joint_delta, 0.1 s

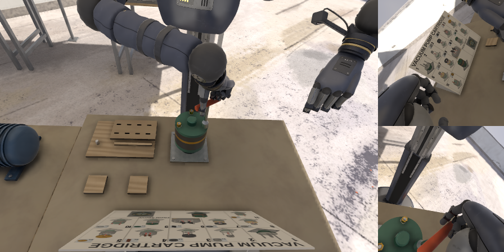R joints 82 -5 -89 66 119 -92 -96, 408 119 1083, 0 0 -100, -97 23 0, 40, tips 15 8 125, 16 84 125, 7 43 74, -10 41 66, -21 39 59. L joints 40 102 -45 125 93 -44 3, 418 371 1150, 1 -1 -100, -91 42 -1, 15, tips 17 -26 106, 17 -68 108, 7 -44 74, -10 -40 66, -21 -39 59. Torso joints 838. Base. Camera 865 143 1490, -65 -11 -75, -23 97 6

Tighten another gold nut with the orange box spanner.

R500500500500500500500501t499500500i499501500m500500500r500500500l500500500 L500500500500500500500501t500501501i500500500m500500500r500501500l500500500 B500500500
